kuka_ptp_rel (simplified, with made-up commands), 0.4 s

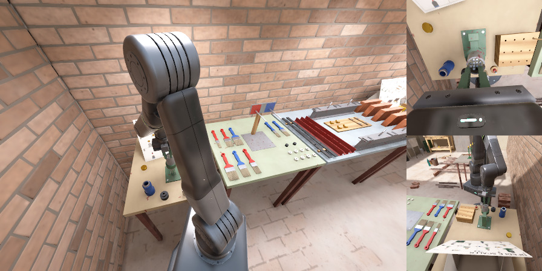R joints -55 29 102 0 50 30, 347 292 204, -1 -1 -100, 42 -91 1, 18. Torso joints 487. Base. Camera -87 17 768, 74 14 -66, 19 -98 0

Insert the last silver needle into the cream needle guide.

PTP_REL {A1 2.04, A2 -2.64, A3 -0.81, A4 -0.01, A5 3.44, A6 -2.03}
